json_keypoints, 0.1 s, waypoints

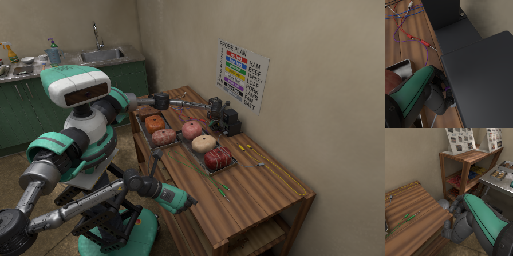R 537 -214 240, 18 56 -81, 94 -35 -3, 11, tips 18 28 106, 18 66 107, 6 44 74, -10 40 66, -21 39 60. L 602 511 21, 50 -7 -86, 61 -67 41, 0, tips 17 -36 106, 18 -57 108, 7 -45 62, -10 -44 56, -22 -42 51. Base. Camera 673 -716 905, -18 80 -57, 98 21 0
{"right": {"points": [515.5, -280.8, 336.4, 522.7, -208.1, 240.0, 552.1, -219.0, 239.0], "thumb": [17.9, 28.2, 106.2], "index": [17.7, 65.8, 107.4], "middle": [6.3, 43.5, 74.3], "ring": [-9.7, 40.5, 65.8], "little": [-21.1, 39.3, 59.9]}, "left": {"points": [541.6, 519.5, 124.4, 608.2, 504.3, 25.2, 596.0, 517.8, 17.0], "thumb": [16.9, -36.4, 106.1], "index": [18.4, -56.8, 108.4], "middle": [6.7, -45.5, 62.3], "ring": [-9.9, -43.7, 55.8], "little": [-21.9, -42.0, 50.7]}, "base": [0.0, 0.0, 0.000]}

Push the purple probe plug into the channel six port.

{"right": {"points": [515.6, -281.2, 336.4, 522.7, -208.4, 239.9, 552.2, -219.4, 239.0], "index": [17.6, 65.9, 107.5], "middle": [6.3, 43.5, 74.5], "ring": [-9.8, 40.8, 65.9], "little": [-20.9, 39.0, 59.1]}, "left": {"points": [540.9, 519.3, 124.1, 607.4, 504.1, 24.8, 595.2, 517.6, 16.6], "thumb": [21.8, -59.9, 89.7], "index": [24.5, -32.7, 90.3], "middle": [6.7, -44.9, 62.7], "ring": [-10.2, -43.7, 55.1], "little": [-21.7, -42.3, 50.4]}, "base": [0.0, -0.5, 0.001]}
